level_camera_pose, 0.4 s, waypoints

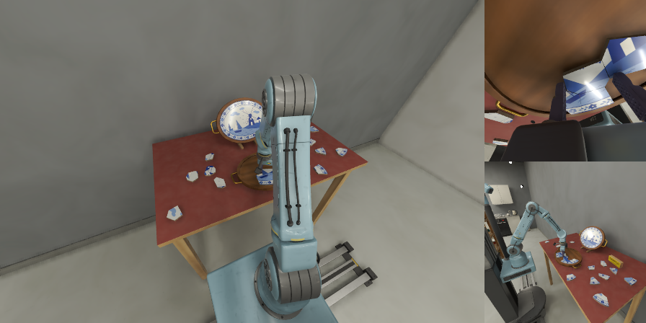R 100 588 549, 0 100 0, 99 0 -15, 66. Base. Camera 626, 0 69 72, 100 0 0
R525647387500600500599500485066 B500500500

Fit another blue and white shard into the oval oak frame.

R525644388500600500599500489061
